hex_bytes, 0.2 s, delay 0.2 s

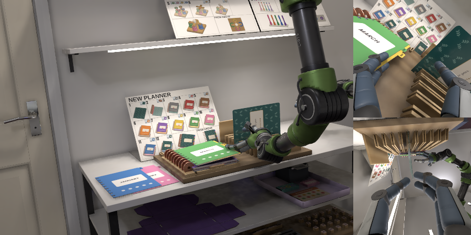R 526 349 1710, -86 21 -46, 47 -2 -88, 7, tips 0 -13 145, 12 12 146, -12 11 146. L 212 422 1496, -57 19 80, 66 -48 58, 96, tips 0 57 146, 12 -56 147, -12 -57 147. Base. Camera 1295, -2 21 98, 100 8 0

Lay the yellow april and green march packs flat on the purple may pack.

800800800800800800F1D8008008008008008008008008007D87F68077FC80C8063C7800800800800800800800800800800800800
